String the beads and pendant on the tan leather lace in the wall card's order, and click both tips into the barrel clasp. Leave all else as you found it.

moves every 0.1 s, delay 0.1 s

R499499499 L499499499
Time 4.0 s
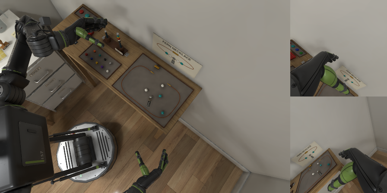C573 R508689242491540591599508506096t515488623i521606624m504606625r487607622l472604602e439721168 L459634355594534499502492400096t515512623i521394624m504394625r487393622l472396602e369655375

R499496499 L499496499
R499489499e501490500 L499489499e501491500
R499480499e500482500 L499480499e500482500
R500475499e501477500 L499475499e500477500
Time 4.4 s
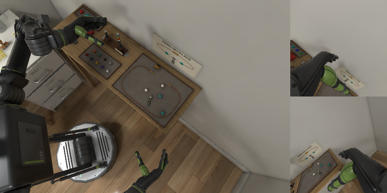C573 R508685242491539591599508506096t515488623i521606624m504606625r487607622l472604602e440717168 L459629355594534499502492400096t515512623i521394624m504394625r487393622l472396602e369651375

R499476499e502478500 L499476499e501478500
R499479500e500480500 L499478499e501480500
R499485500e496482500 L499484499e498482500
Re496491500
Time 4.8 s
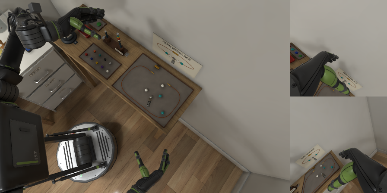C573 R508676242491540591599508506096t515488623i521606624m504606625r487607622l472604602e440708168 L459621355594534499502492400096t515512623i521394624m504394625r487393622l472396602e369642375

hold
hold
R499497499
hold
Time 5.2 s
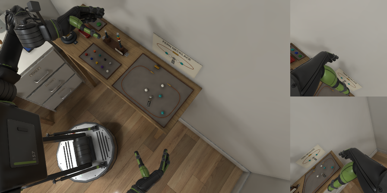C573 R508676242491540591599508506096t515488623i521606624m504606625r487607622l472604602e439708168 L459621355594534499502492400096t515512623i521394624m504394625r487393622l472396602e368642375

B501499502
B505495509
B512487522
B521479537
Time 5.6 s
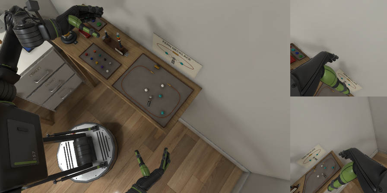C573 R509676244490540591599508508096t515488623i521606624m504606625r487607622l472604602e441708168 L457620356594534501504492400096t515512623i521394624m504394625r487393622l472396602e368642374

B529472550
B535466560
R503501499 B539462568
B542461572
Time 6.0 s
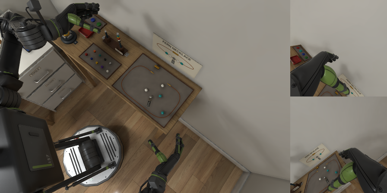C573 R524676258476539589597508523096t515488623i521606624m504606625r487607622l472604602e465708172 L456620360593534516519492402096t515512623i521394624m504394625r487393622l472396602e365641367

B543460574
B542461573
B540463569
B536467561
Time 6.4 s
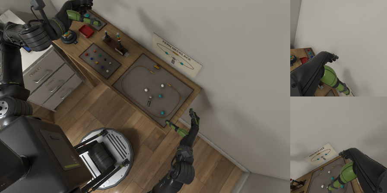C573 R541676286455539580588508546096t515488623i521606624m504606625r487607622l472604602e509708190 L451621368586534538543492410096t515512623i521394624m504394625r487393622l472396602e360642350

B530471552
B522477540
B514485527
B507493512
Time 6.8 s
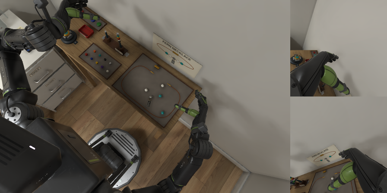C573 R548676301445539573582508557096t515488623i521606624m504606625r487607622l472604602e527708202 L448621372581534548554492416096t515512623i521394624m504394625r487393622l472396602e359642342

hold
hold
hold
hold
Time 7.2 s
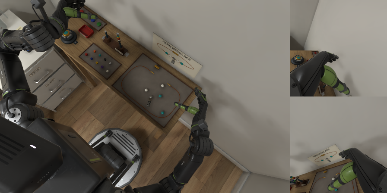C573 R547676302445540573582508557096t515488623i521606624m504606625r487607622l472604602e528708203 L446620372581534549554492416096t515512623i521394624m504394625r487393622l472396602e359642342

hold
hold
hold
hold
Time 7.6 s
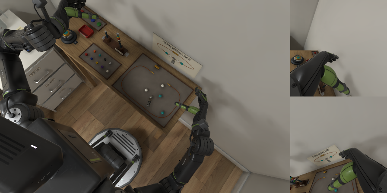C573 R547676302445540573582508557096t515488623i521606624m504606625r487607622l472604602e528708203 L447621372581534548554492416096t515512623i521394624m504394625r487393622l472396602e359642342

hold
hold
Ri499500500m500496500 L500499499
Ri497500500m500476497r500484501l500495502
Ri496500500m501450480r500456492l502471507
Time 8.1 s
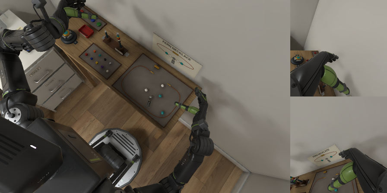C573 R547676302445540573582508557096t515488623i520606624m504603625r487606622l472604602e528708203 L447621372581534549554492416096t515512623i521394624m504394625r487393622l472396602e359642342

Ri496500500m502447456r502439465l506443491
Ri497500500m502468458r503455448l507443463
Rm501490476l504470455
Rm500498493l500494469
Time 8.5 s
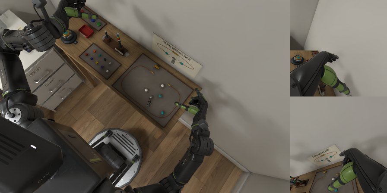C573 R547676302445540573582508557072t515488623i516605624m506545581r490540578l479539580e528708203 L447621372581534549554492416096t515512623i521394624m504394625r487393622l472396602e359642342

Rm500499495l500502489
Rr500501496l501501496
Li499500500m500504500
Rr500500498 Li498500500m500524497r500516501l500505502
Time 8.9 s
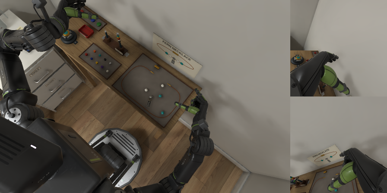C573 R547676302445540573582508557071t515488623i515604624m506544575r490540569l479539561e528708203 L447621372581534549554492416096t515512623i521394624m504394625r487393622l472396602e359642342

Rr500500499 Li496500500m501550480r500544493l502529507
Li495500500m502553457r502561465l506557491
Lm502532458r503545448l507557463
Lm501511476r502517459l504530455
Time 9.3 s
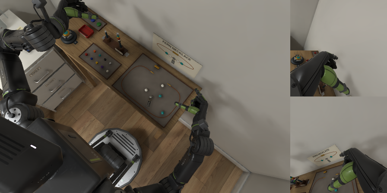C573 R547676302445540573582508557071t515488623i515604624m506544574r490540566l479539560e528708203 L447621372581534549554492416077t515512623i517394624m505446603r488442610l474431608e359642342

Lm500502492r501503483l500506469
Lm500501495r500500497l500498489
Lr500500496l501499496
R499498500 Ll501500498
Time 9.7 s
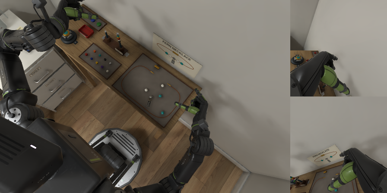C573 R547676302445540573582508557071t515488623i515604624m506544574r490540566l479539560e528708203 L447621372581534549554492416071t515512623i515396624m506456577r490460570l478461561e359642342

R496495501502499503500 Lr500500498
R492491504504498506500e501499500 Lr500500499
R488487506506498510500e503498499
R484483508508497514500e503497500
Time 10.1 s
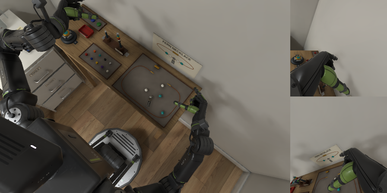C573 R545674303442535574580510559071t515488623i515604624m506544574r490540566l479539560e528708203 L447621372581534549554492416071t515512623i515396624m506457575r490460567l479461560e359642342

R480478509510495518500e503498501
R478473510511494522500e504496501
R476470509512493527500e505496501
R476467507512491532500e505496501
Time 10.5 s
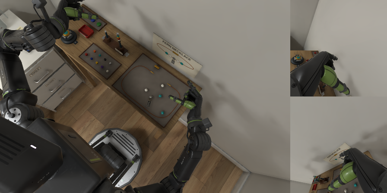C573 R537664307432509573572522566071t515488623i515604624m506544574r490540566l479539560e529706203 L447621372581534549554492416071t515512623i515396624m506457575r490460566l479461559e359642342

R477465505511490538500e505495501
R480463504509489543500e506494502
R485464503507487547500e507494502
R492468503505485551500e507493502
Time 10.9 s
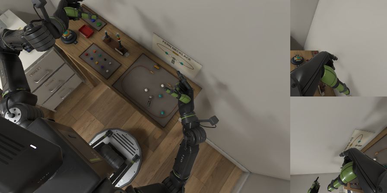C573 R527648310432459561544544579071t515488623i515604624m506544574r490540566l479539560e532704204 L447621372581534549554492416071t515512623i515396624m506457575r490460566l479461559e359642342

R499472503502484555500e506493501
R506478505500483559500e506493501
R513488508497483562500e507493501
R519499511494483564500e507493501
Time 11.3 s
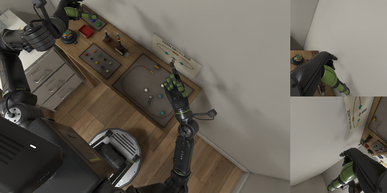C573 R528634312473416547483553583071t515488623i515604624m506544574r490540566l479539560e535701204 L447621372581534549554492416071t515512623i515396624m506457575r490460566l479461559e359642342

R522511515492483566500e507493501
R524524518490484568500
R523538519488487569500
R520549518487490569500
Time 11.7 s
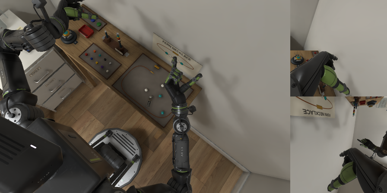C573 R541642320548438562424507565071t515488623i515604624m506544574r490540566l479539560e539697205 L447621372581534549554492416071t515512623i515396624m506457575r490460566l479461559e359642342

R516556515487494568500e506492501
R513558511487498566500e507490501
R509555505488502563500e507490502
R505550500489505560500e507491504
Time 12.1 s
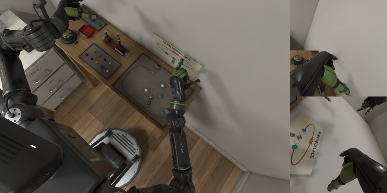C573 R549669327569516571444449565071t515488623i515604624m506544574r490540566l479539560e541693205 L447621372581534549554492416071t515512623i515396624m506457575r490460566l479461559e359642342

R501543496490508556500e507491505
R497535494490510551500e506490507
R493530492489511546500e505490507
R489527490489511542500e505491507
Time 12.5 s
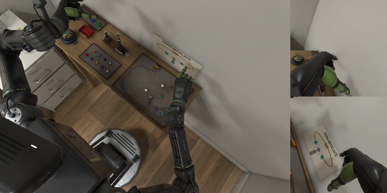C573 R548689325540572556502438578071t515488623i515604624m506544574r490540566l479539560e544690207 L447620372581534549554492416071t515512623i515396624m506457575r490460566l479461559e359642342

R486524488489512538500e505492506
R485520486488512533500e504492506
R484516486488510529500e503493505
R484514486489509525500e503494505
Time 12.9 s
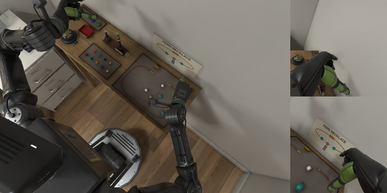C573 R542699320507591540541461582071t515488623i515604624m506544574r490540566l479539560e545687209 L447621372581534549554492416071t515512623i515396624m506457575r490460566l479461559e359642342

R486511487490509520500e503495504
R488507488491508516500e502496504
R490505490493506513500e502496503
R493503492495504509500e501497503
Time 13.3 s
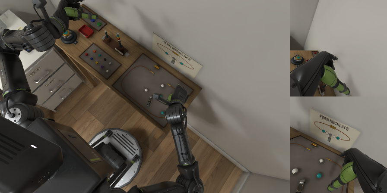C573 R534705314482595526560489579071t515488623i515604624m506544574r490540566l479539560e546685210 L447621372581534549554492416071t515512623i515396624m506457575r490460566l479461559e359642342

R496502494496502506500e501498501
hold
hold
hold
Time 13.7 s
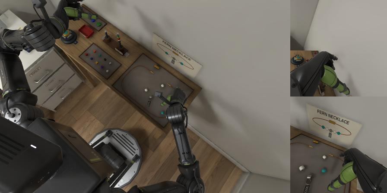C573 R532706312473594522563500577071t515488623i515604624m506544574r490540566l479539560e547684211 L447621372581534549554492416071t515512623i515396624m506457575r490460566l479461559e359642342

hold
hold
R499498498
hold
R500498498
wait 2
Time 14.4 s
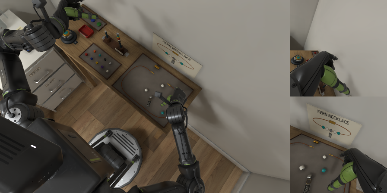C573 R532706312474594522563500577071t515488623i515604624m506544574r490540566l479539560e547684211 L447621372581534549554492416071t515512623i515396624m506457575r490460566l479461559e359642342

hold
L509510493501506503500t500489501i500512501
L519522489502512506500t500488501
L525529486503515508500t500486501i500512500
L527530485503516508500t500488500i500510500
